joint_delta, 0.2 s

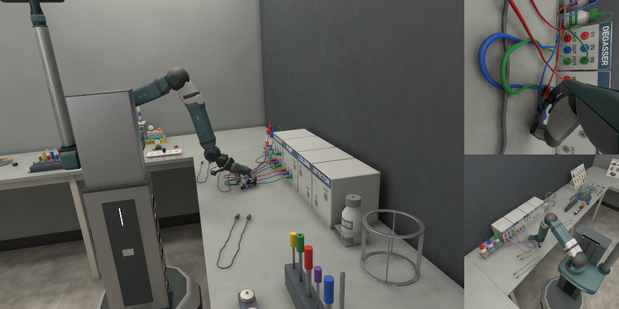R joints 105 61 107 -40 -55, -107 -570 1, -58 -28 -76, 44 -90 0, 3, tips 18 33 106, 18 58 108, 6 43 68. Torso joints 690. Base. Camera -1425 -339 588, 95 -11 -30, -14 -99 -8

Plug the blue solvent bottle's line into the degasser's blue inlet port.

R500501499501501497t501511495i502489494m500500500 B500500500
